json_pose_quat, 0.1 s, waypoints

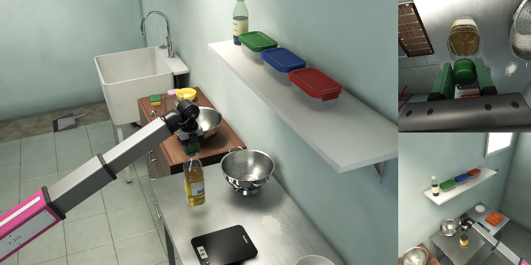R 860 131 271, 1 1 -100, 100 5 1, 35. Camera 471 -1266 1255, 25 81 -53, 94 -32 -6
{"arm": {"position": [0.860, 0.131, 0.271], "rotation": [0.001, 0.688, 0.725, 0.004], "gripper": 0.035}}

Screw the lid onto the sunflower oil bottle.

{"arm": {"position": [0.859, 0.131, 0.268], "rotation": [-0.002, 0.855, 0.519, 0.004], "gripper": 0.000}}
